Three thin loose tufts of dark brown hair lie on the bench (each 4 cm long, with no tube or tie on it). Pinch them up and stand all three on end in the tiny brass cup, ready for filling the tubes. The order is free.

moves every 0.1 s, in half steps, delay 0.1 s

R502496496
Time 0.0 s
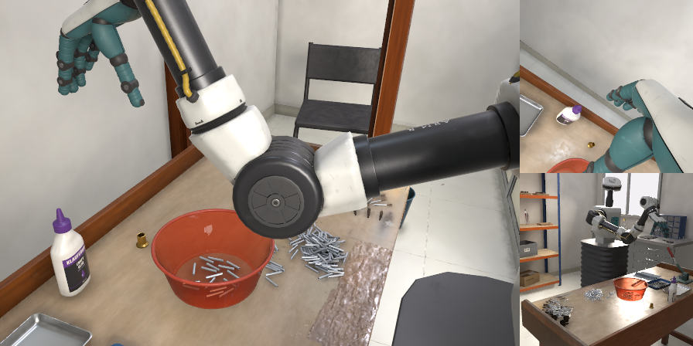C528 R448544396500600500408500540096t515488623i521606624m504606625r487607622l472604602e508557360

Rm500498500
Ri498500500m500481499r500489501l500498501
Ri496500500m500456485r500458494l502476507
Ri495500500m502445462r502437467l506446496
Rm502460457r503451448l507440468
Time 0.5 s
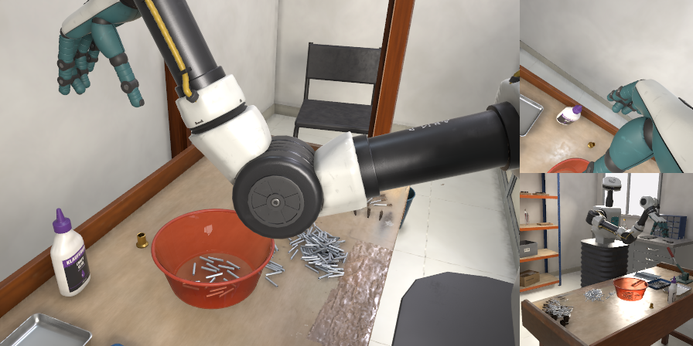C528 R448543396500600500408500540091t515488623i519605624m504583622r487589622l472597606e508557360

Ri498500500m502484470l505463455
Rl501490466
Rm500499494l500500486
Rm500500495r500500495l500501494
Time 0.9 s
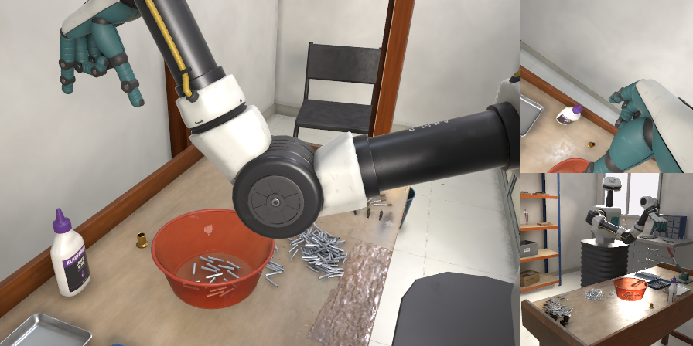C528 R448543396500600500408500540072t515488623i515605624m506544579r490540571l479538566e508557360

R502490496
R503476497e504480502
R503464497e506466500
R502462496e508462501
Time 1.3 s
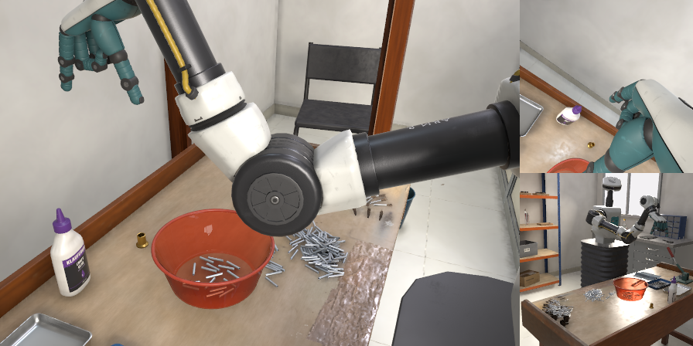C528 R448542396500600500408500540072t515488623i515606624m506544574r490540566l479539560e508556360

R500482496e506480500
R499494497
hold
hold
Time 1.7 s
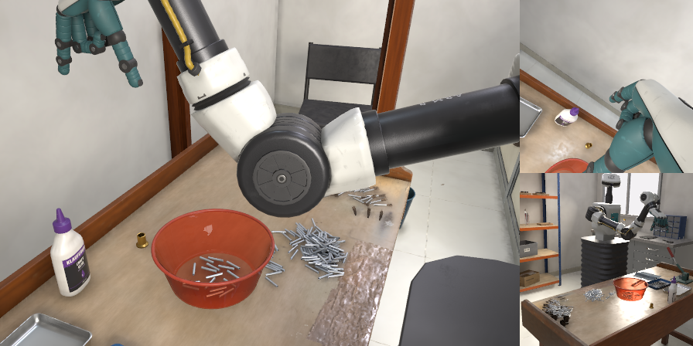C528 R448537396500600500408500540072t515488623i515606624m506544574r490540566l479539560e509550360

hold
hold
R512498503502498501500t500511501i500489501
R523504512505498504500t500512501
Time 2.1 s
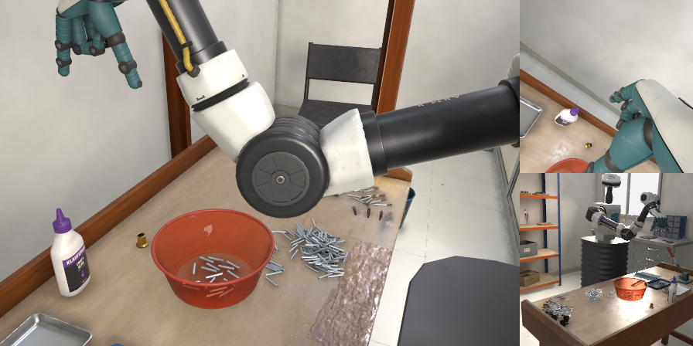C528 R448537396500600500408500540072t515488623i515606624m506544574r490540566l479539560e509550360

R543514528510496508500t500513500i500487499
R559520541513494512500t500510496i500487488
R568526551504486517500t500511490i500485483
R569526554495480522500t501512484i501489486
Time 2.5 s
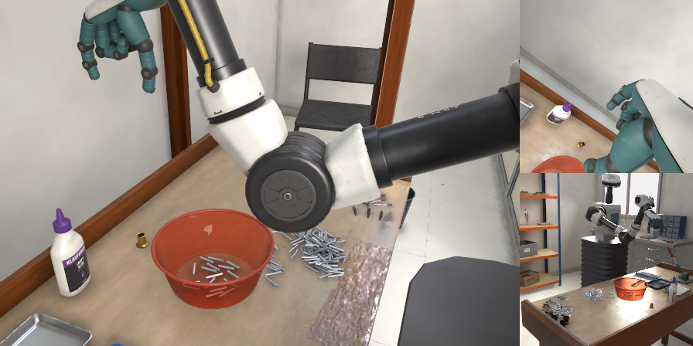C528 R456540402495600506407493537047t515504623i515587622m506544574r490540566l479539560e513558363

R566528555490476520500t501510486i501490493
R563528552483476506500t501511492i501490499
R561530551479476489500t501510497i502488500
R562530554478476480500t501512499i501495500
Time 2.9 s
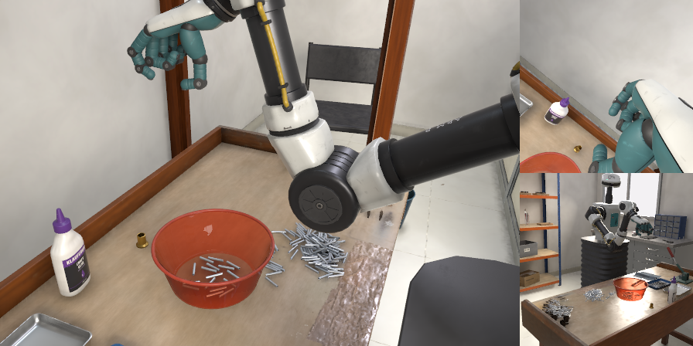C528 R469547414483599497404484523025t517518607i517571608m506544574r490540566l479539560e530572386

R571538564482478475500i501495500
R580546574485482472500
R586552580485482474500t500498500i500498500
R585552578482482482500t500499500
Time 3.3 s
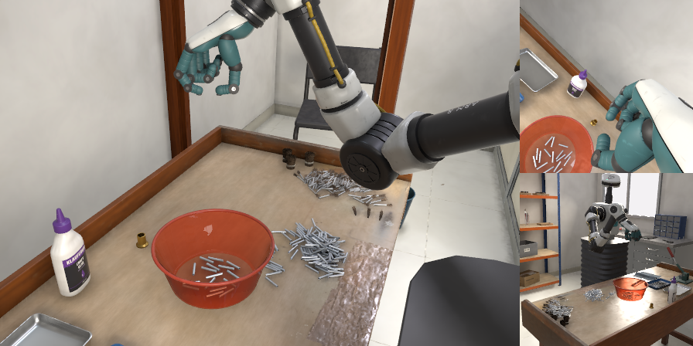C528 R484556427502599484400503508009t518530606i518564608m506544574r490540566l479539560e553569412

R586552576478486491500t500498500i500499499
R585556573475490498500t500502499i500496498m500500499r500500499l500500499
R585556572474496505500t500501500i500499500m500500501r500501500
R585558567474500505500t500503499i500498499m500499500r500500499
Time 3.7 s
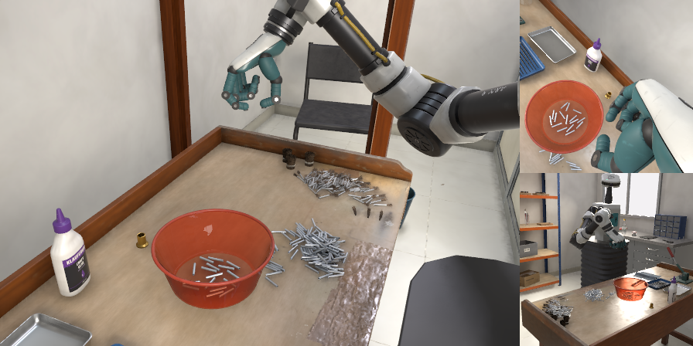C528 R502568443513595470401512496009t518529606i518562607m506544574r490540566l479539560e579560425

R586558565474504505500t500501501i500502501m500500501r500500501
R586560563475510507500l501500501
R587562562480516507500
R589564558483520506500
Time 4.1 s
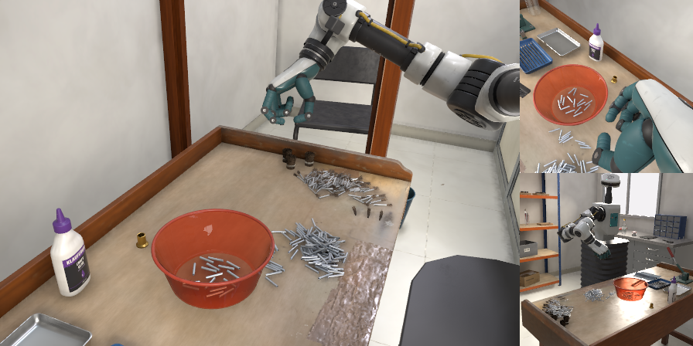C528 R519580457508588453400507497007t517531607i518563608m506543574r490540566l479539559e599550429

R587564551485524505500r500500499
R589566547490528504500
R591568542494530504500
R591568537499532502500
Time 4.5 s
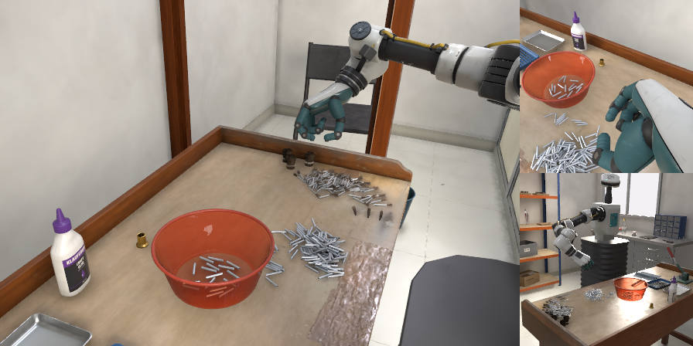C528 R537595468495582443401504513008t517531607i518563608m506544574r490540566l479539560e609543429

R587566531503534499500
R584568526508536497500
R580566520510534496500
R575562513513532495500
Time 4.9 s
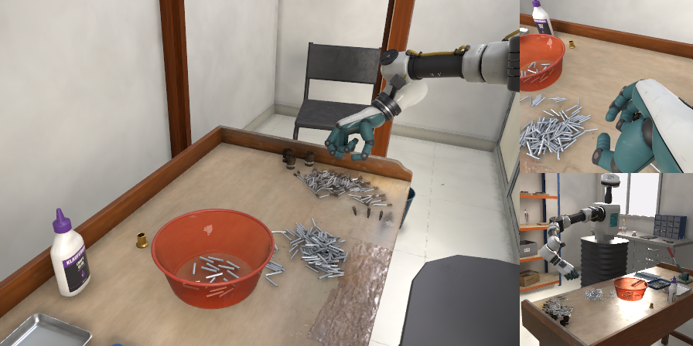C528 R555610477481583447407503537008t517531607i518563608m506544574r490540566l479539560e616536429

R572564508514530493500
R571570505515530491500
R562566502515526491500
R549560496513520490500
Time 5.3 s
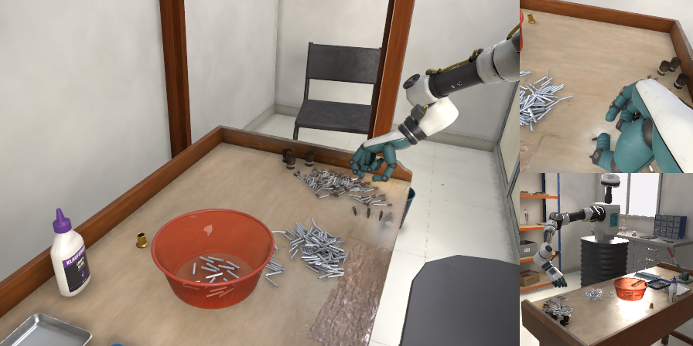C528 R570625481475588460418503557008t517531607i518563608m506544574r490540566l479539560e618532429

R533548492511514494500
R518534492512510498500
R507520492509506499500
R502508494
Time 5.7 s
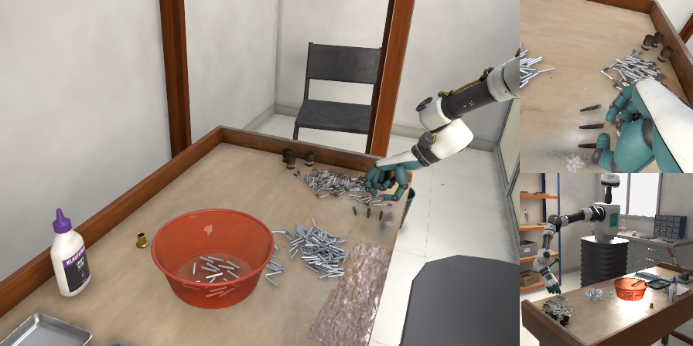C528 R577637481475592471425501567008t517531607i518563608m506544574r490540566l479539560e622536426

R500498496
hold
hold
hold
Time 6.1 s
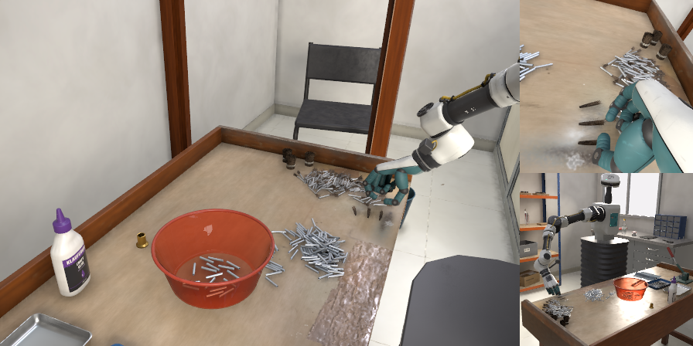C528 R578639481475593473426500567008t517531607i518563608m506544574r490540566l479539560e623538426

hold
R502498494
R503504493500502500500
R504512491
R505518489
R503522493
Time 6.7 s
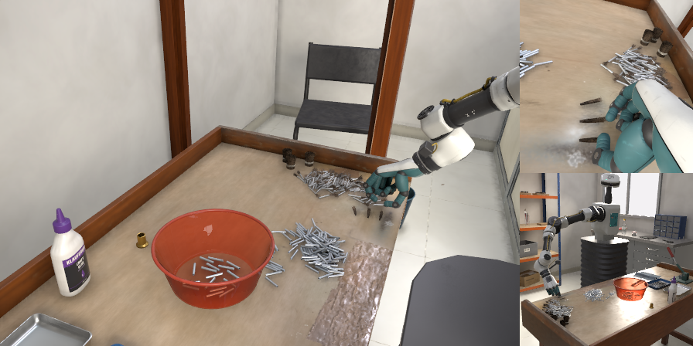C528 R578641481474593473427500568008t517531607i518563608m506544574r490540566l479539560e623540425

R502522494
R500518496
R500512496
R500504496
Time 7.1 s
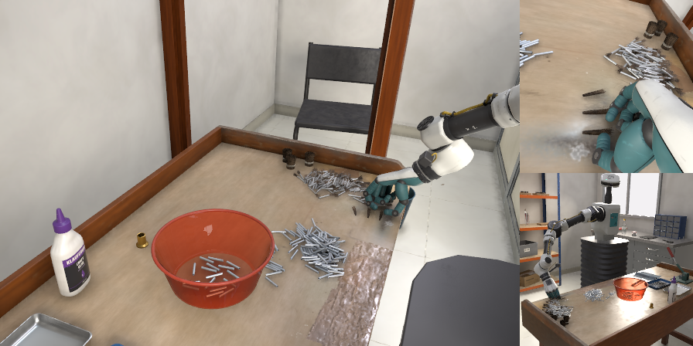C528 R579646480474593472427500568008t517531607i518563608m506544574r490540566l479539560e624547422

R500500496
hold
hold
Rt499505500i500495500
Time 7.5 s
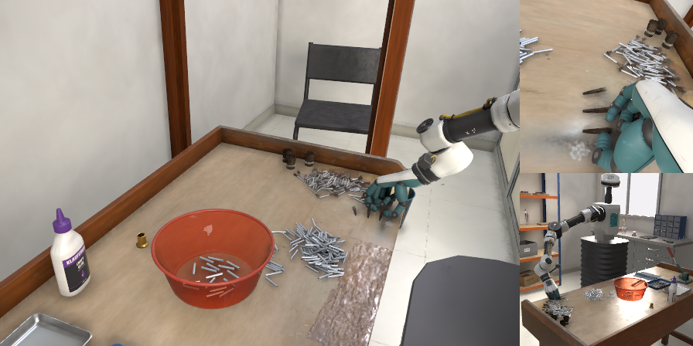C528 R579647480474593473427500568008t518531606i518563608m506544574r490540566l479539560e624549421

hold
Ri500495500
Ri501495500
Rt500501501
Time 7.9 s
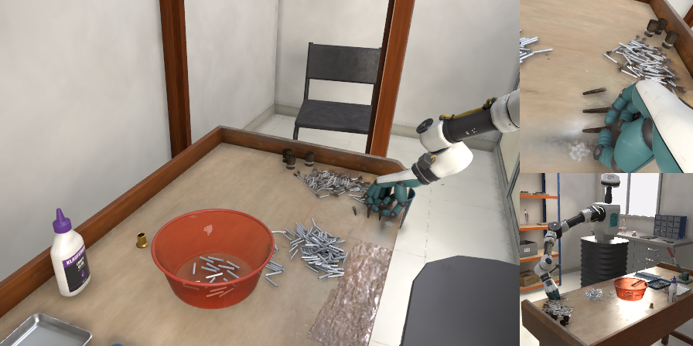C528 R579647480474593473427500568001t518535606i518558607m506544574r490540566l479539560e624549421

Rt500501501i501496501
Rt500502501i500496501
Rt500503500i500496500
hold
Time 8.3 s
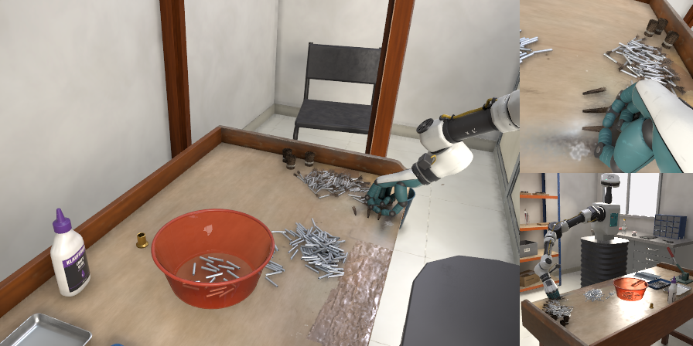C528 R579647480474593473427500568000t518537606i519553608m506544574r490540566l479539560e624549421

Rt500499500i500499500
Rt500502499i501497499m500500498r500500499l500500499
Rt500503498i501496498m500500497r500500497l500500497
Rm500500497
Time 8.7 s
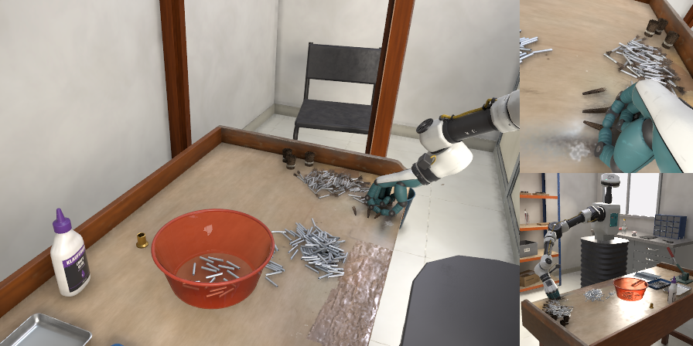C528 R579647480474593473427500568000t518537606i520552608m506544573r490540565l479539559e624549421

R500494494m500500497r500500497l501500497
R500488494m500500497r500500497
R500480496m500500497r500500497l500500498
R499474497t500502499i500498499m500500497l500500498
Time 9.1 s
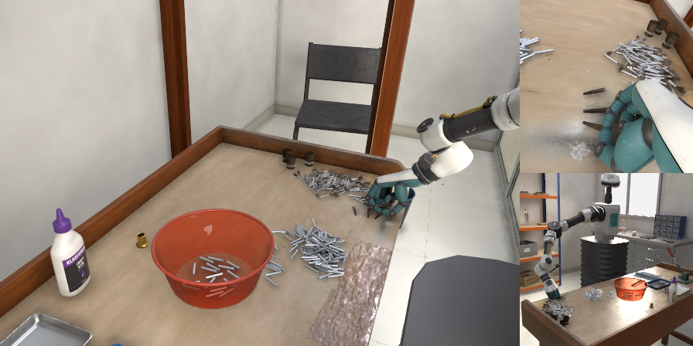C528 R579646480474593473427500568000t518537606i520552608m506544569r491540561l479539556e624548422

R501472498r499501499l500501499
R500472496
R500476496r500502500l500501500
R500482496m500500501r500501500
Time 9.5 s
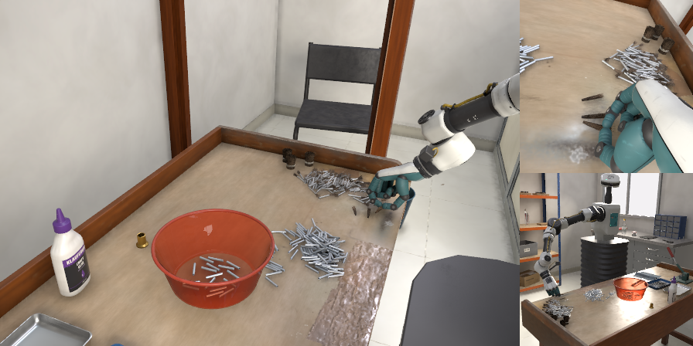C528 R579642480474593473427500568000t518537606i520552608m506544567r490540560l479540554e624541424

R500488496
hold
hold
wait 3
R502492494
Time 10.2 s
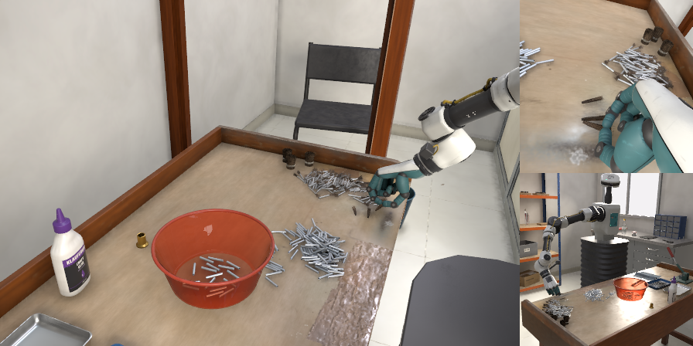C528 R578641480474593473427500568000t518537606i520552608m506544568r490541560l479540554e623539425

R500490494
R500490494
R500492496498500499500
hold
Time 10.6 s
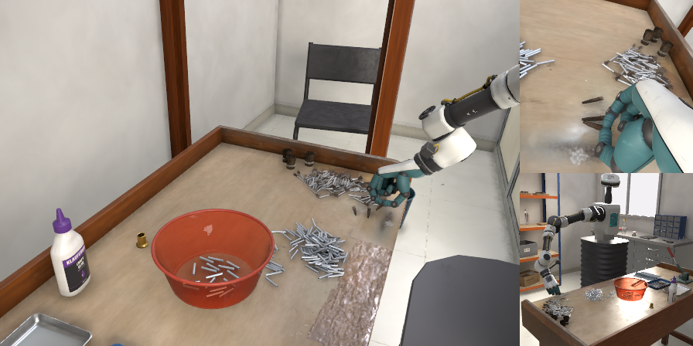C528 R579640480474593473427500568000t518537606i520552608m506544568r490541560l479540554e623538425

R500494496500500500500
R498492495
R491484494500496500500
R481472492499488502500
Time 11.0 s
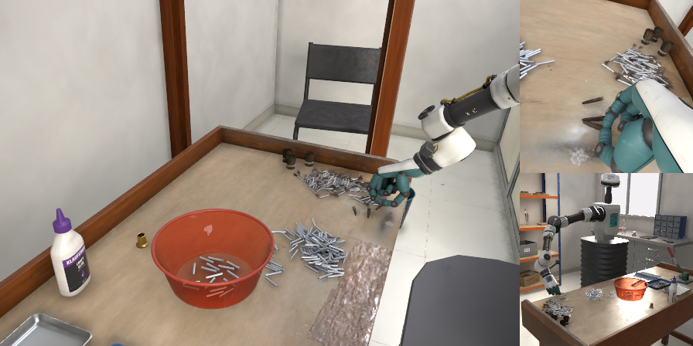C528 R578640480475593472427500568000t518537606i520552608m506544568r490541560l479540554e623538425

R463452491501472503500
R444436490504456506500
R423424488510442506500
R407416484514432508500
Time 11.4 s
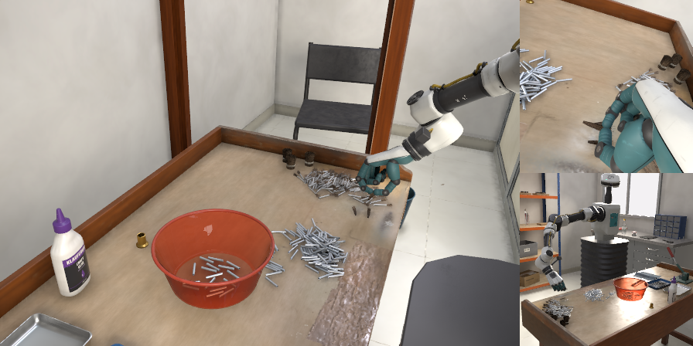C528 R569630479479592468413497549000t518537606i520552608m506544568r490541560l479540554e620534427

R401412479518432509500
R400414474520436510500
R397410473524438510500
R392410469526442511500
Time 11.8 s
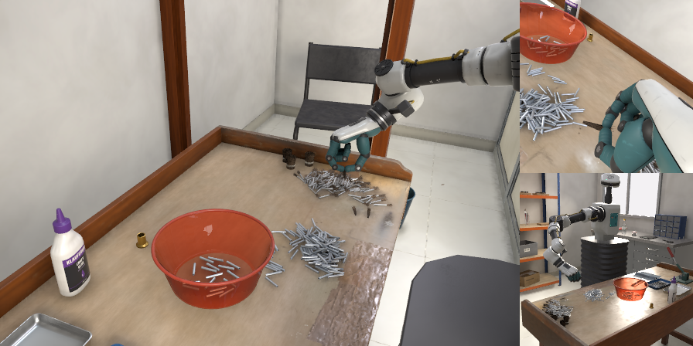C528 R549613475488595473401488501000t518537606i520552608m506544568r490541560l479540554e616536429

R390408468527448513500
R393410467527454513500
R393410467528460516500t500503499i500497499
R394412468527468518500i500498499m500500499
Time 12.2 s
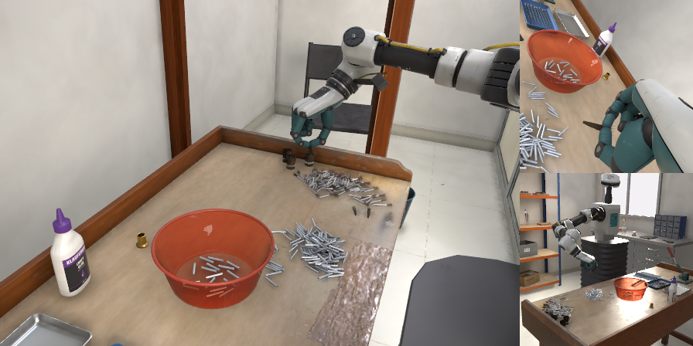C528 R526595470487598487409483463000t518537606i520552608m506544568r490541560l479540554e608545429

R397414467525474519500i500497499r500501499l500500499
R401416468521480522500
R406420470519484523500i500498499
R414426473516490524500m500500501r500500501l501500501
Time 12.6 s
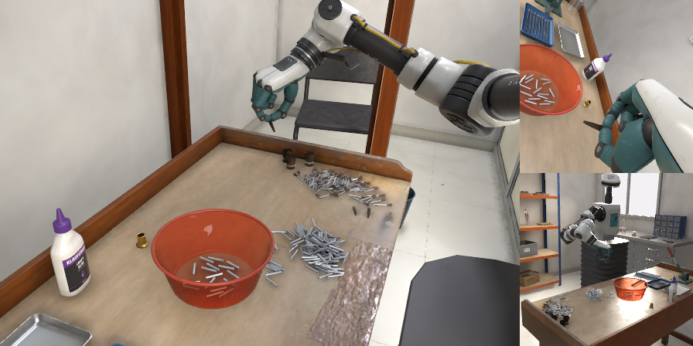C528 R504578464475597501420479444000t518537606i519551608m506544567r490542559l478540554e594554429

R426436476511494522500
R441446480506498522500
R459460485503498519500
R472472489501500513500
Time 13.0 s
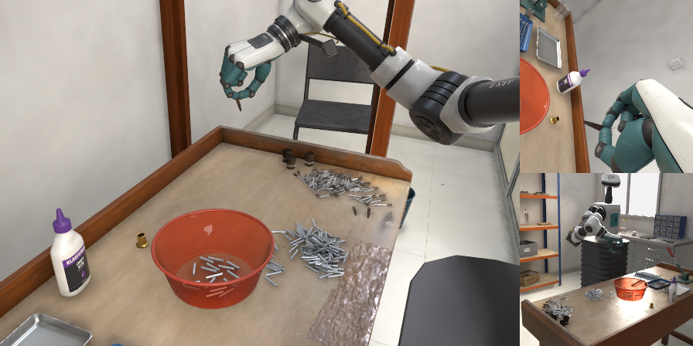C528 R488566460460591506426472439000t518537606i519552608m506544568r490542560l479540555e581557427

R483484493
R491490494500500504500
hold
hold
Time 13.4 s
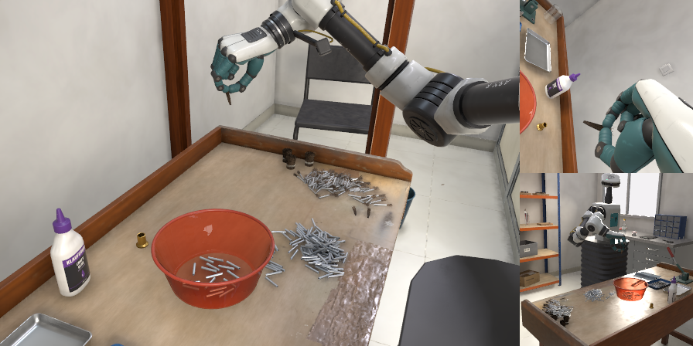C528 R485563459456589506428468439000t518537606i519552608m506544568r490542560l479540555e578558427

hold
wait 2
R503498499
hold
hold
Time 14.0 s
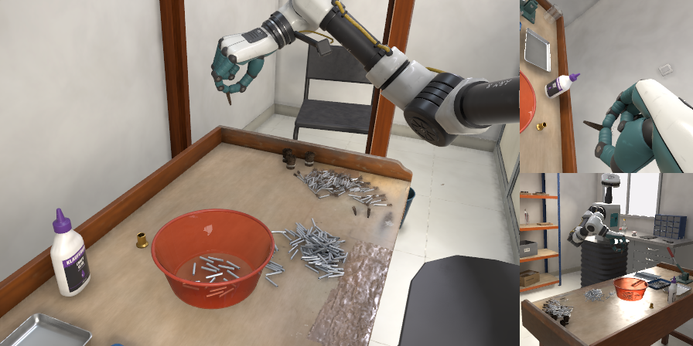C528 R485564460456589506428468439000t518537606i519552608m506544568r490542560l479540555e579558427

hold
R502500496
R502508496e499510502
R500518496e499522502
R500532496e498534504
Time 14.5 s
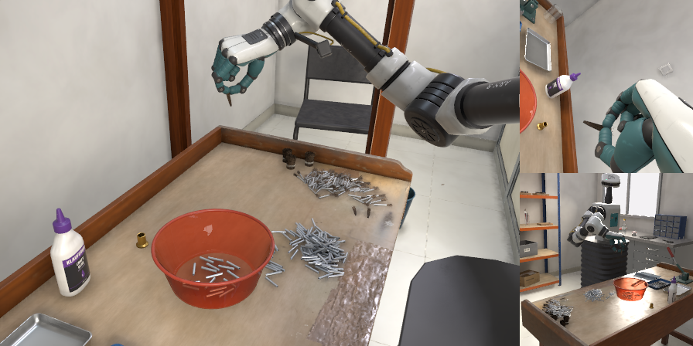C528 R485565460456589506428468439000t518537606i519552608m506544568r490542560l479540555e579558427

R501540498e502540505
R501550498498500499500e504546506
R501550498e506546507
R502548496e506544507
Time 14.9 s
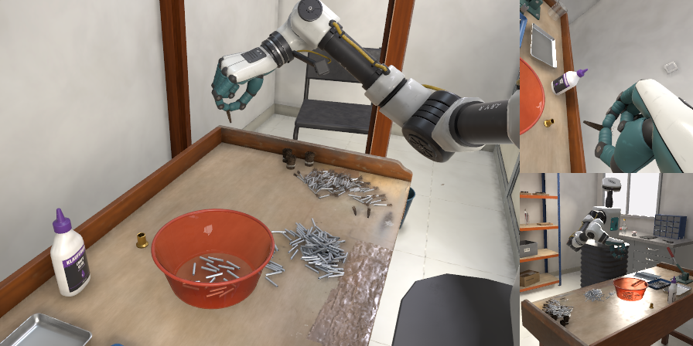C528 R485574460456590506427468439000t518537606i519552608m506544568r490542560l479540555e580567427

R502542496e508542507
R502540496e506542507
R502540496e505540509
R501542498e508540507
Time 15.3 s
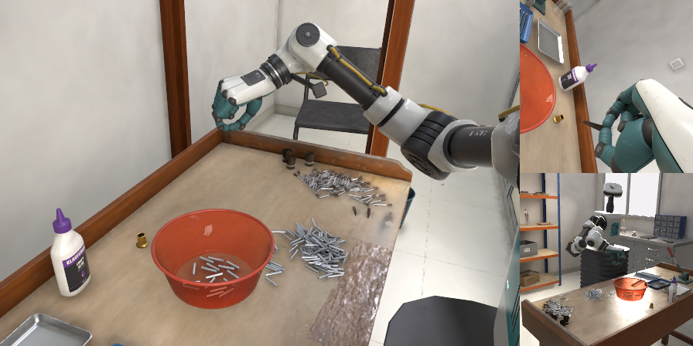C528 R485585459456590505427468439000t518537606i519552608m506544568r490542560l479540555e581576429

R501542498e508540507
R502538496e507538509
R502538496501500498500e507538509
R502540496e509536510
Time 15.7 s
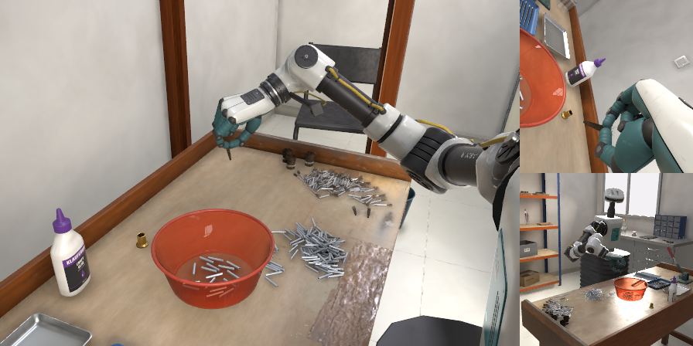C528 R485595460456590505427468439000t518537606i519552608m506544568r490542560l479540555e583584431

R501538498e509534510
R503538499e511530511
R502536496e513528512
R502536496e513526512
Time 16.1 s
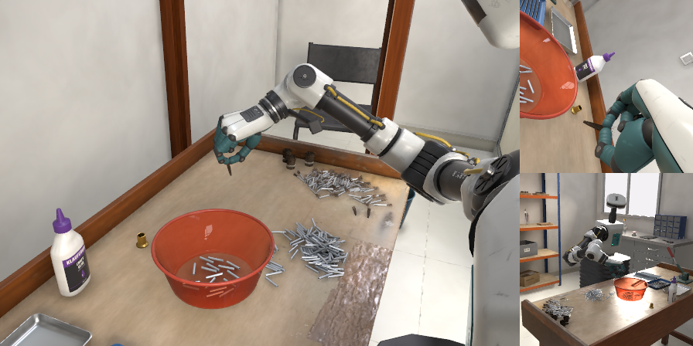C528 R485604460457590506427469439000t518537606i519552608m506544568r490542560l479540555e585591433

R502532496499500502500e513524512
R502522496e513518512
R503512497e509510510
R503500497502500501500
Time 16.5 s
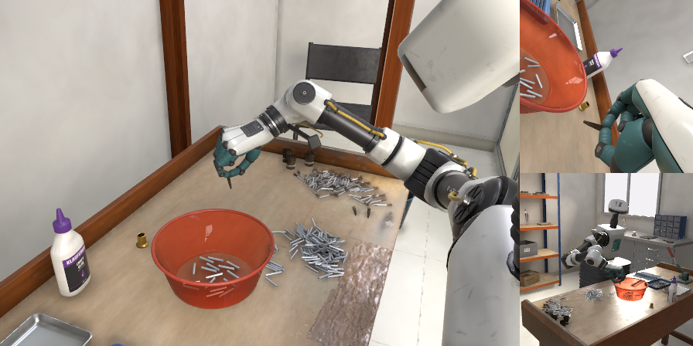C528 R485611459456590506427468439000t518537606i519552608m506544568r490542560l479540555e589596435

hold
hold
hold
hold
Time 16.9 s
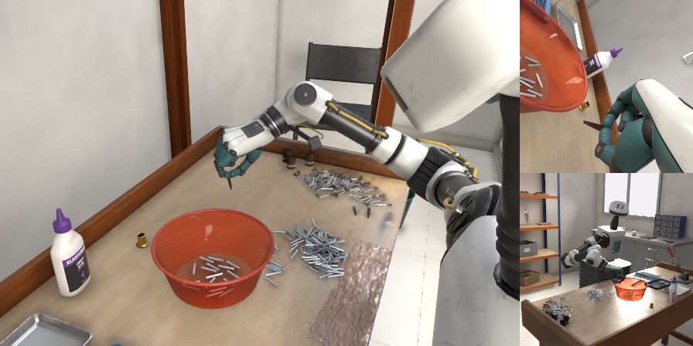C528 R485611459456589506427468439000t518537606i519552608m506544568r490542560l479540555e590595436

R491500494502498501500
R476500490504492502500
R455504484509484504500
R437508479515476506500
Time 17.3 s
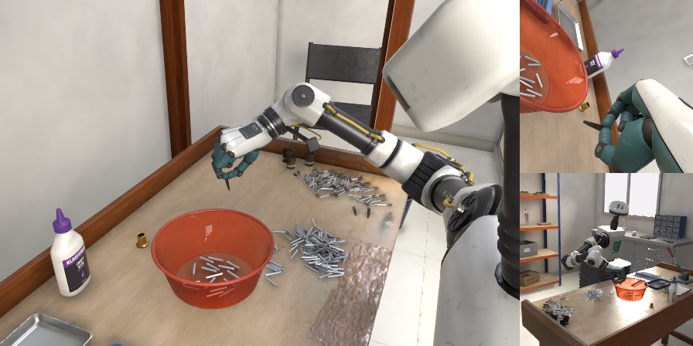C528 R483611459455589506429469437000t518537606i519552608m506544568r490542560l479540555e586599435

R423514473522466509500
R416516468528458511500
R414520467530456512500
R416522468528456511500
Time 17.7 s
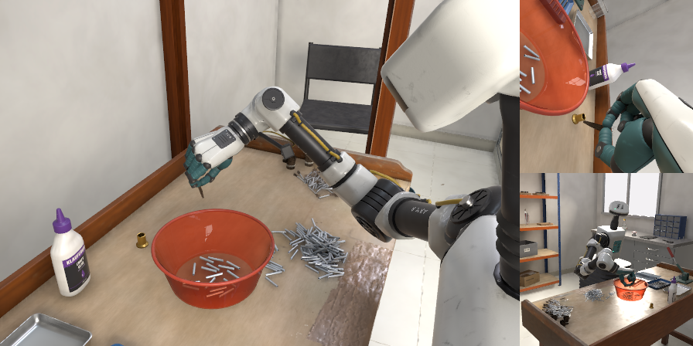C528 R467614454448585507448475418000t518537606i519552608m506544568r490542560l479540555e560611429

R418528469526458511500
R421530470524462510500
R429530473521468506500
R440528478516478504500
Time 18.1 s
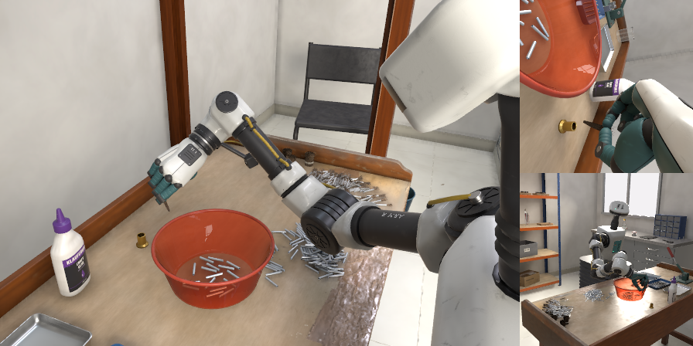C528 R450620448440580505477489403000t518537606i519552608m506544568r490542560l479540555e536611420

R457522484509488504500
R470514490i501497498
R485506494502500501500r500500499
R493500495i500498498
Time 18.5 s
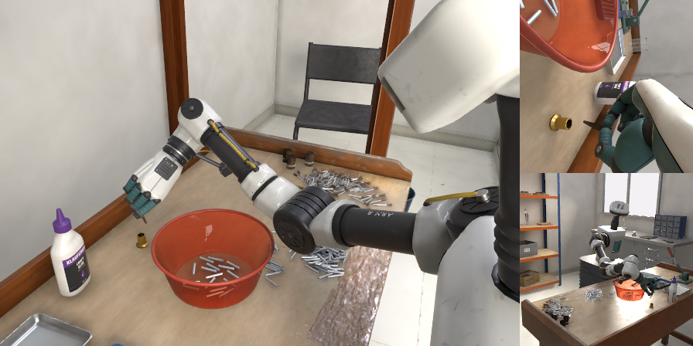C528 R439625445437578504488495401000t518537606i519552608m506544568r490542560l479540555e525606415

Rr500499500
hold
hold
R502500496501496503500
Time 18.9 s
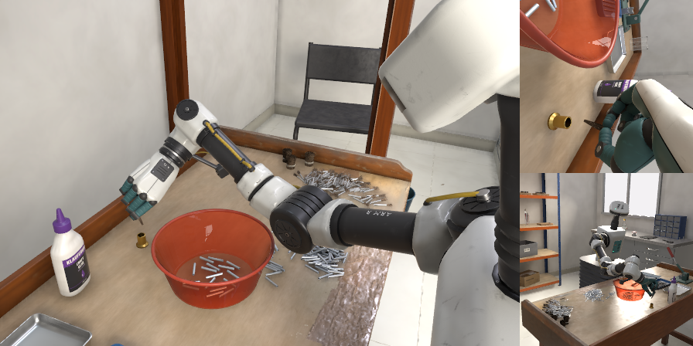C528 R438626445437578504488495401000t518537606i519552608m506544568r490541560l479540555e524606414

R501504498501492507500
R501506498502486512500
R503510497503482514500
R502510494504480517500
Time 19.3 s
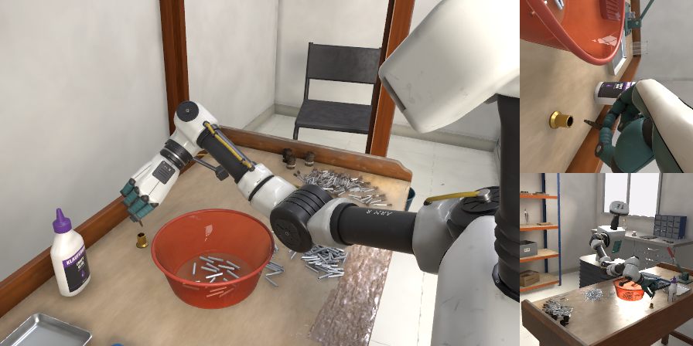C528 R437627445434575501493496400000t518537606i519552608m506544568r490541560l479540555e524605415

R502510494506480517500
R502508494503480519500
R504508495502482516500
R504508495503490510500
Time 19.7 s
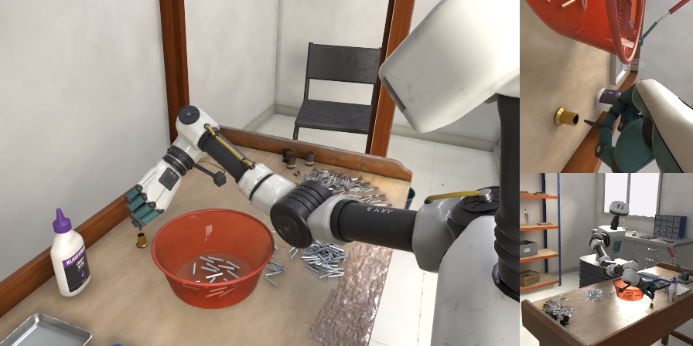C528 R437630444425566493508499400000t518537606i519552608m506544568r490541560l479540555e524603416

R502506496
R502504496
R502502496
R504504495
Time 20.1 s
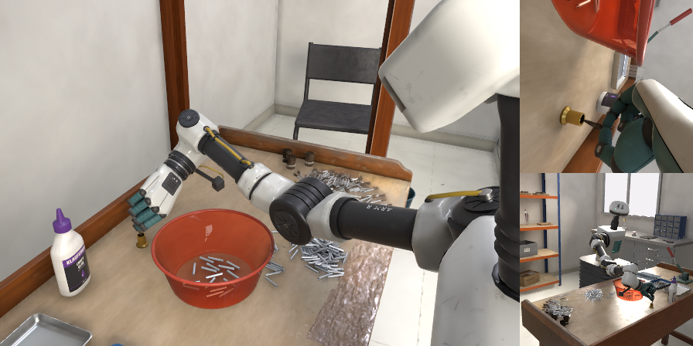C528 R437632444423563490513500401000t518537606i519552608m506544568r490541560l479540555e523602416

R504506495
R504504495
R503504497
R504504495
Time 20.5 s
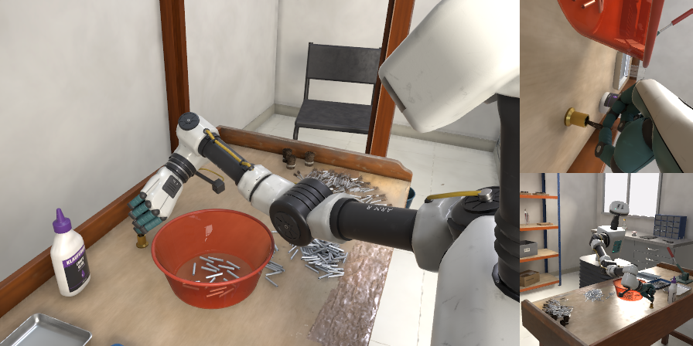C528 R437633444423563490513500401000t518537606i519552608m506544568r490541560l479540555e524603416

R506504496
R506502496
R505502498
R503504497
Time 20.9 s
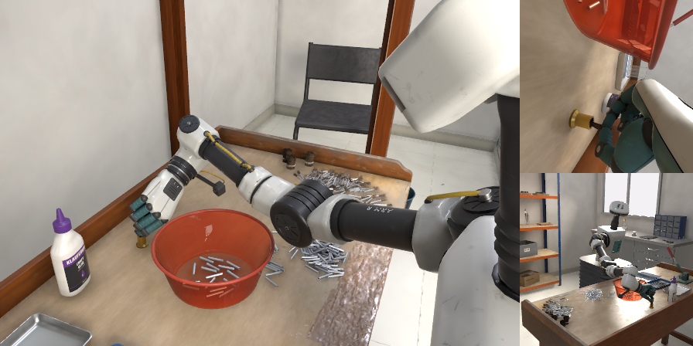C528 R438635444423563490513500401000t518537606i519552608m506544568r490541560l479540555e524603416

R503504497
R504504495
R504504495
hold
